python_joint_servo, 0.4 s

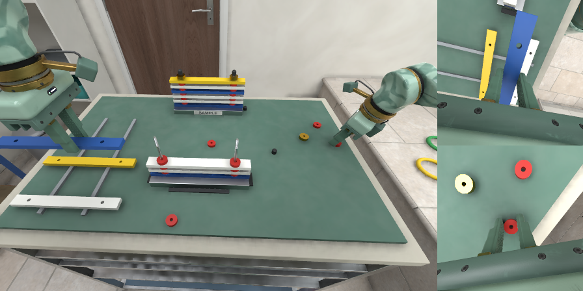R joints 119 64 -123 92 -97 68 -35, 553 -387 29, 23 17 -96, 63 -77 1, 23. L joints 107 55 -77 113 -128 133 -84, 448 254 170, 0 0 -100, -100 9 0, 24. Torso joints 270. Base. Head -4 46. Camera 174 -5 425, 69 -5 -73, -7 -100 0
right.servo_j([2.081, 1.117, -2.150, 1.606, -1.686, 1.181, -0.612])
right.gripper.move(0.023)
left.servo_j([1.866, 0.953, -1.347, 1.972, -2.234, 2.322, -1.461])
left.gripper.move(0.024)
torso.move(0.270)
base.move(0.000, 0.000, 0.000)
head.move(-0.067, 0.811)

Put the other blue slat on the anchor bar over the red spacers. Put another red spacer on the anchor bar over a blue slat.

right.servo_j([2.081, 1.117, -2.150, 1.605, -1.685, 1.181, -0.613])
right.gripper.move(0.018)
left.servo_j([1.885, 0.679, -1.291, 1.916, -2.237, 2.411, -1.291])
left.gripper.move(0.015)
